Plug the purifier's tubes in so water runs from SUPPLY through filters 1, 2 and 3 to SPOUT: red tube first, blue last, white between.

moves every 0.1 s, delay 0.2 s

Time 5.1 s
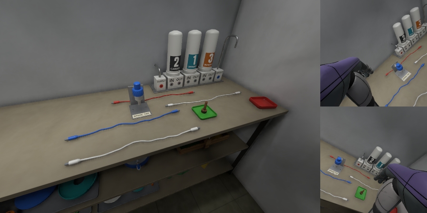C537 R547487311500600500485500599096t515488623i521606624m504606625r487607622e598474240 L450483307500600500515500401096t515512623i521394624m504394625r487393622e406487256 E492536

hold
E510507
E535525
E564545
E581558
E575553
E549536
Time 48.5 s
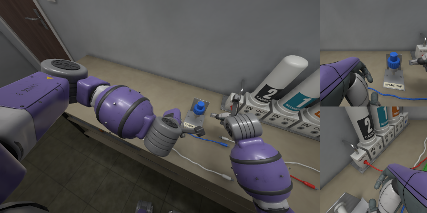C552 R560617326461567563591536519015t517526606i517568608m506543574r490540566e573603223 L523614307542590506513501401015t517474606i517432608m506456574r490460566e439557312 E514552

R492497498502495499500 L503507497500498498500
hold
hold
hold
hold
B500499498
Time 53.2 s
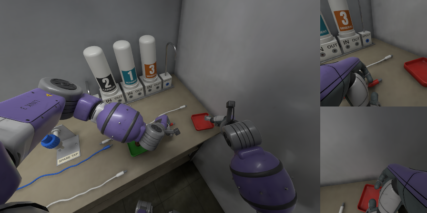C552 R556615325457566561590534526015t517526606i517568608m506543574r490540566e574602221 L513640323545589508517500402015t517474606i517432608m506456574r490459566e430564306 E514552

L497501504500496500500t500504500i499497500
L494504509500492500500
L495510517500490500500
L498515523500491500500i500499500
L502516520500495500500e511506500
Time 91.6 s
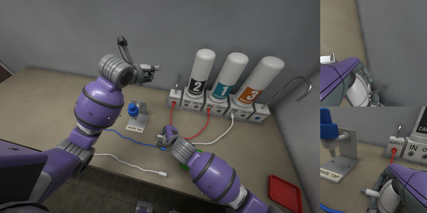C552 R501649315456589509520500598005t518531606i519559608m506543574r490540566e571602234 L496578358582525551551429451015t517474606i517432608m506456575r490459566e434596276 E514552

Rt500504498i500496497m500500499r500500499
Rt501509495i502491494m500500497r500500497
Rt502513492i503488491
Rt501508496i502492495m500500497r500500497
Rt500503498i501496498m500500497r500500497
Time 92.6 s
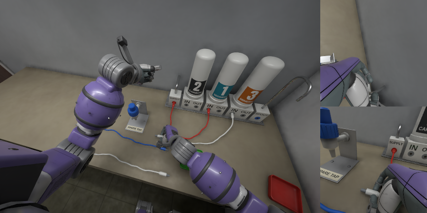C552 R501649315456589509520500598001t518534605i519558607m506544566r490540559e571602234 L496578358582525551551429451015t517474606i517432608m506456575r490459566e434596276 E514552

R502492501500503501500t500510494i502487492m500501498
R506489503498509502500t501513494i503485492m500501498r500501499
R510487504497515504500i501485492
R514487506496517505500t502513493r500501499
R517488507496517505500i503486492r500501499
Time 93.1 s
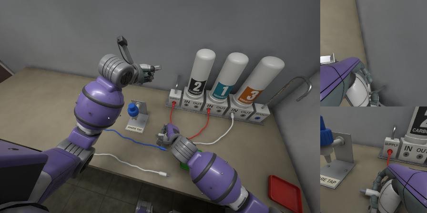C552 R503645316454588513532503595001t517534606i518557607m506545563r490542557e570603232 L496578358582525551551429451015t517474606i517432608m506456575r490459566e434596276 E514552

R519490509496518505500e496502498
R520492510496518505500
R521494510496517504500
R521495510497517504500
R522496510497518504500
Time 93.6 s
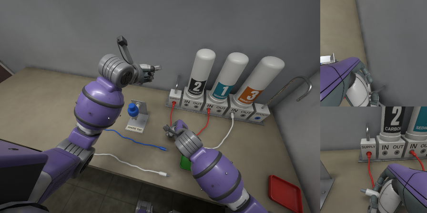C552 R514639322451584523562515577001t517534606i519557608m506545563r490543556e567604231 L496578358582525551551429451015t517474606i517432608m506456575r490459566e434596276 E514552

R521497510496518505500
R522497511496518505500
R521497511496518505500e494500508
R521498511496517504500e500498512
R520499512496517504500e503496515
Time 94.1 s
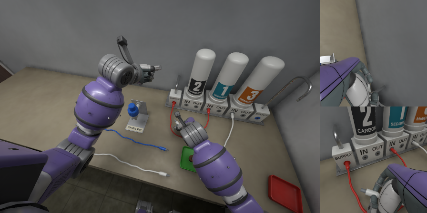C552 R526637328453582533582527551001t517534606i519557608m506545563r490543556e562604232 L496578358582525551551429451015t517474606i517432608m506456575r490459566e434596276 E514552

R520500512496517504500e501496514
R520500512497517505500e501496514
R520501513497518505500e503494516
R520502513496518504500e505493519
R519502514496517504500t502515492i503485491e505492520
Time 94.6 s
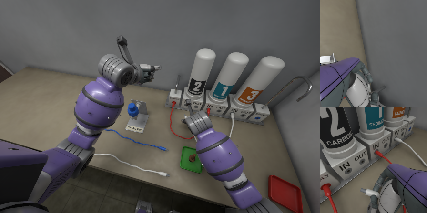C552 R536638334457580542590536524001t517534606i519557608m506545563r490543556e564602240 L496578358582525551551429451015t517474606i517432608m506456575r490459566e434596276 E514552

R519504514496517504500t502514493i503486492e504491520
R517504514496518505500e502490520
R513505513496518505500e496492519
R509506511496515504500
R504504509497512503500
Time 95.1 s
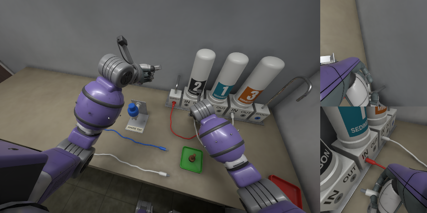C552 R545640342465580548589544491001t517534606i519557608m506545563r490543556e564598251 L496578358582525551551429451015t517474606i517432608m506456575r490459566e434596276 E514552

R502502504499508502500
R500501501
hold
hold
R503499507499501500500
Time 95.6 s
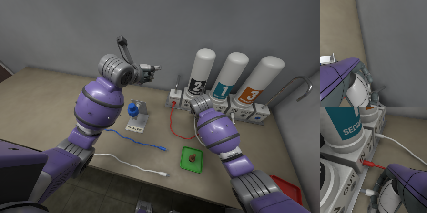C552 R546641344468580551586547479001t517534606i519557608m506545563r490543556e561597254 L496578358582525551551429451015t517474606i517432608m506456575r490459566e434596276 E514552

R505498513498503500500
R504498513
R502500508
R502500506
R501499505
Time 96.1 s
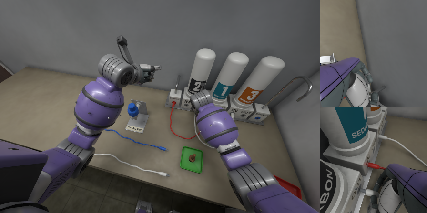C552 R548641349470581550585547476001t517534606i519557608m506545563r490543556e560594259 L496578358582525551551429451015t517474606i517432608m506456575r490459566e434596276 E514552

hold
hold
R500500501t503517490i504483489
Rt503520488i504481487
R500500502t504524484i506478483
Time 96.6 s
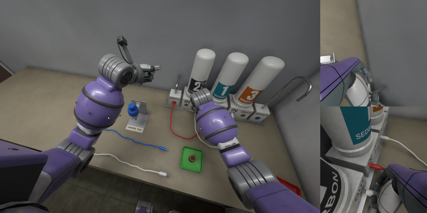C552 R548640350470581550585547476001t517534606i519557608m506545563r490543556e559594260 L496578358582525551551429451015t517474606i517432608m506456575r490459566e434596276 E514552

R500499504502502500500t504526482i506476480
R500499507505504499500t505528479i507474477
R500499508506505498500
R501498508505504499500
R502497509503503499500t505527480i507473477
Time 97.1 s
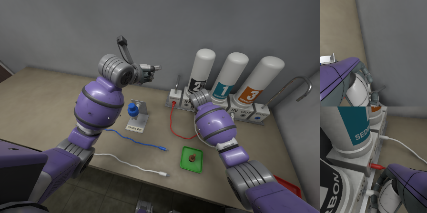C552 R548641352474579556584547474000t517536605i518557608m506545563r490543556e558594260 L496578358582525551551429451015t517474606i517432608m506456575r490459566e434596276 E514552

R502496511502503499500
R500495512501503500500
R499495513
R502497511501499500500
R505498509502497499500
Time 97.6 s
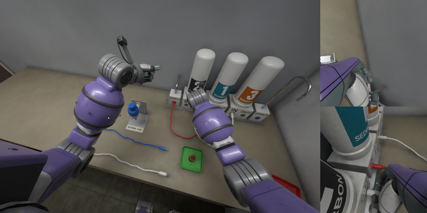C552 R548640354477578558583547470000t515537605i518559608m506545563r490543556e556593262 L496578358582525551551429451015t517474606i517432608m506456575r490459566e434596276 E514552

R504497510502499499500
R502496511501501500500
R501496512500501500500
hold
hold
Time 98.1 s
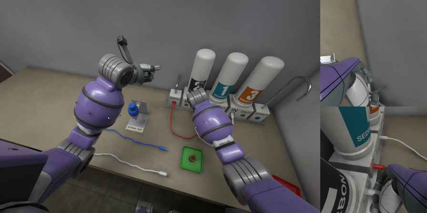C552 R549640355477578557583547471000t514538604i518560608m506545563r490543556e556593263 L496578358582524551551429451015t517474606i517432608m506456575r490459566e434596277 E514552

hold
R501497507 L497502500500502503500
R501497505 L494502498501504506500
R500498502 L491501495502507510500
R500498500t506519488i505476484 L488501493503509513500
R500498500t502507496i502491496 L486501492503509514500
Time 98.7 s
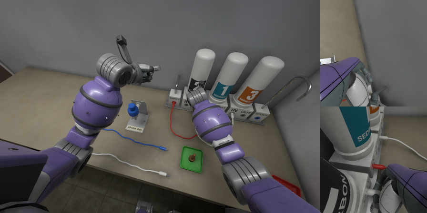C552 R549640354477578558584547471000t514538604i518560608m506545563r490543556e556593261 L495578357583529548553433448015t517474606i517432608m506456575r490459566e430595277 E514552

R500497500t499500499i500500501 L486502491503509514500
R501491497t499499499i500501500 L486502490503510514500
R503485491t499499499i499501499e510503493 L485501490503510514500
R501483482502501500500t500497500i500501498e511507486 L485501490503510514500
R498485475503503499500t500493501i499505499m500499503r500499502e508511479 L486502490503509514500
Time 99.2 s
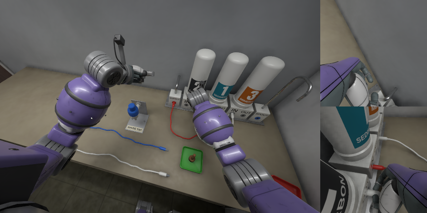C552 R549638353477578558584547471001t514537604i518562609m506545563r490543556e558594259 L487580351580548536558451435015t517474606i517432608m506456575r490459566e418590277 E514552

R499485468506506499500t502491502i499507500m500500506r500499505 L486502490503509514500
R503485461509508498500t502492502m500500506r500497506 L486503490503510514500
R509489459511509497500t503495501m500500506r500498506 L488503491503509514500
R514494460511510497500t502498501m500499505r500499505 L489504493503509514500e482485499
R515498470510509498500m500499504 L492505495503509513500
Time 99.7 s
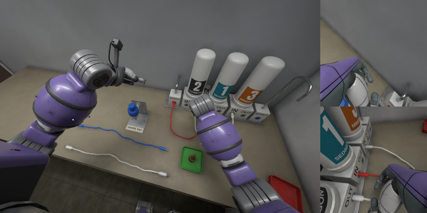C552 R550629337484571568582548469014t515527606i517568608m506544569r490540561e562602242 L479582346570566526556471423015t517474606i517432608m506456575r490459566e408583275 E514552

R513501481508507498500e496508470 L495505497503507511500
R508502490505504499500e492506482 L498503499501504506500
Rr500500501
hold
hold
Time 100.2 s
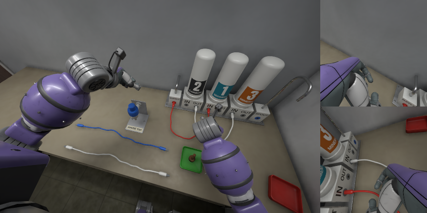C552 R557628325495561579579551466015t517526607i517568608m506543574r490540565e562605229 L476584343560577521551484415015t517474606i517432608m506456575r490459566e403579276 E514552

hold
L500500500
hold
L501500500
hold
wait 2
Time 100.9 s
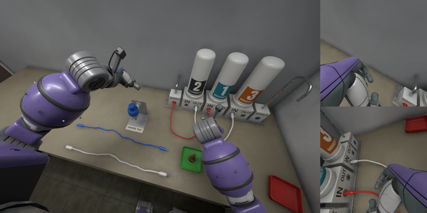C552 R557628326495561579579550466015t517526607i517568608m506543574r490540566e562605229 L476584343560577521551483415015t517474606i517432608m506456575r490459566e404579276 E514552

B498499497
B492497487
B483495474
B474492460
B466490449
B459488439
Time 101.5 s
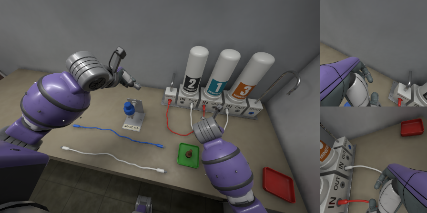C552 R557628325495561579579550466015t517526607i517568608m506543574r490540566e562605228 L476584343560577521551483415015t517474606i517432608m506456575r490459566e404579275 E514552

L500499499 B454487431
B451487426
B449487423
B450487425
B453487428
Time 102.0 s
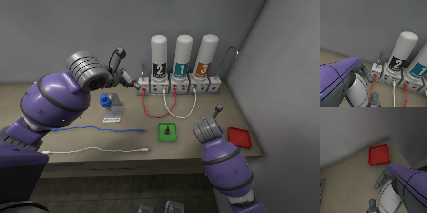C552 R557628326495561579579551466015t517526607i517568608m506543574r490540566e562605229 L476584344560577521551483415015t517474606i517432608m506456575r490459566e403579276 E514552

B457488434
B461489441
B468491451
B475493462
B484495475
